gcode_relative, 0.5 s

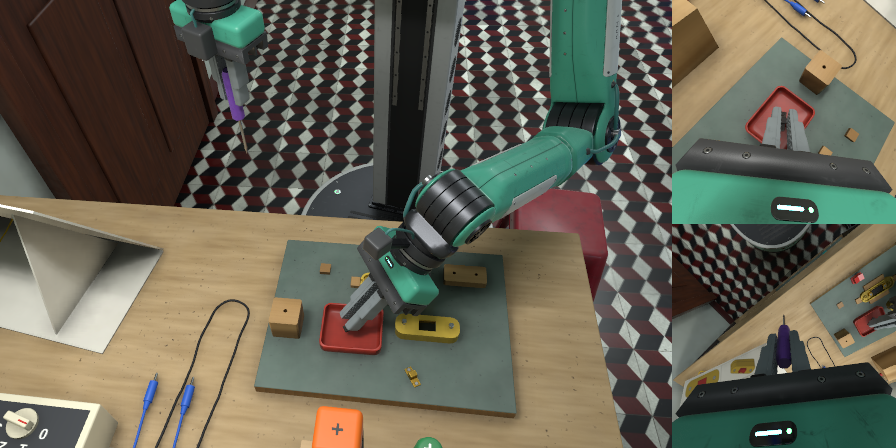R 475 -126 263, -1 0 -100, 25 97 0, 16. L 642 94 56, 44 -48 -76, -74 -67 -1, 9. Camera 993 222 700, -59 -24 -77, -33 94 -4

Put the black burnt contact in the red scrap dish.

T1 G91 G1 X0.1 Y0.1 Z0.0 A0.0 B0.0 C0.0 S0.3
T2 G91 G1 X0.6 Y0.2 Z-8.6 A0.0 B0.2 C-0.5 S18.9
